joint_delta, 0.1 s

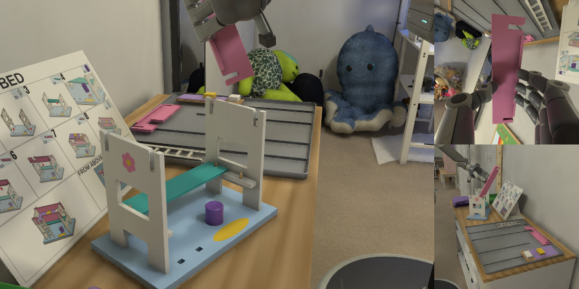R joints -81 53 -45 99 -55 77 -3, 558 195 352, 43 -82 -38, 79 55 -27, 35, tips 0 -30 176, 30 29 178, 0 28 178, -30 28 178. Torso joints 836. Base. Camera 415 998 429, 16 -91 -39, -98 -18 1

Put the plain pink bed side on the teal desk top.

R487531530460445516349485t500525490i500487496m500487496r500487496
